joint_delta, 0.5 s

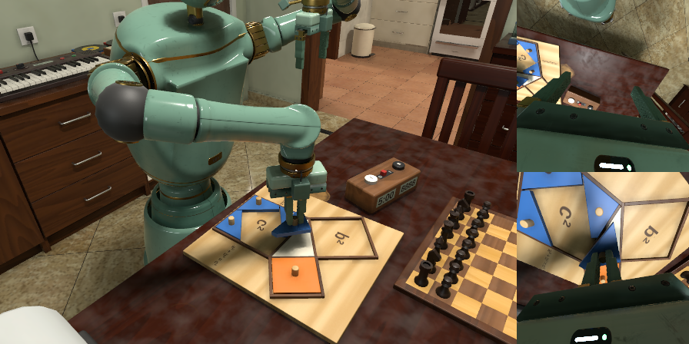R joints 120 34 -112 98 -106 89 -103, 551 -165 87, 1 0 -100, 68 74 1, 12. L joints 128 51 -70 127 -108 140 -148, 358 202 302, 0 0 -100, 0 100 0, 110. Torso joints 190. Base. Camera 869 -690 592, -52 66 -54, 79 61 -1

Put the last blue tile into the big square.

R492592512609449524900488 B500500500
